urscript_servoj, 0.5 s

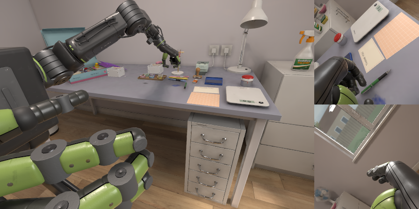R joints 35 19 -28 141 7 -70 120, 459 -36 1009, 49 87 6, 87 -49 2, 96, tips 15 -12 123, 21 106 124, 4 106 125, -13 107 122, -28 104 102. L joints 124 36 94 70 93 80 73, 305 720 863, -1 10 -100, -100 -6 0, 13, tips 17 -27 106, 18 -66 107, 6 -44 74, -10 -40 66, -22 -39 59. Torso joints 218. Camera 553 -120 1075, -34 82 -45, 93 36 -5
servoj([0.6083, 0.3297, -0.4817, 2.4641, 0.1167, -1.2220, 2.0899]) # right
rq_move(0) # right
set_thumb([0.015, -0.012, 0.123]) # right
set_index([0.021, 0.106, 0.124]) # right
set_middle([0.004, 0.106, 0.125]) # right
set_ring([-0.013, 0.107, 0.122]) # right
set_little([-0.028, 0.104, 0.102]) # right
servoj([2.1718, 0.6309, 1.6450, 1.2277, 1.6187, 1.4021, 1.2674]) # left
rq_move(220) # left
set_thumb([0.017, -0.027, 0.106]) # left
set_index([0.018, -0.066, 0.107]) # left
set_middle([0.006, -0.044, 0.074]) # left
set_ring([-0.010, -0.040, 0.066]) # left
set_little([-0.022, -0.039, 0.059]) # left
set_torso([0.218])

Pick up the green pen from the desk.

servoj([0.6071, 0.3304, -0.4806, 2.4645, 0.1171, -1.2207, 2.0903]) # right
servoj([1.9064, 0.9166, 1.8421, 0.6110, 1.6631, 1.2194, 1.5550]) # left
rq_move(218) # left
set_thumb([0.017, -0.027, 0.107]) # left
set_index([0.017, -0.067, 0.107]) # left
set_middle([0.006, -0.043, 0.074]) # left
set_little([-0.021, -0.040, 0.059]) # left
